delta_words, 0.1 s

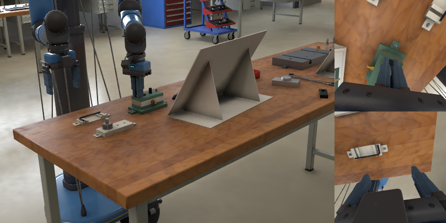R -368 440 1489, 0 100 0, -72 0 -69, 94. L -121 502 1593, 0 100 0, -84 0 54, 9. Base. Camera 571, -1 34 94, 100 3 0

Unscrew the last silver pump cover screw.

R right 0 L right 0 ccw 25 open 10 B500500500
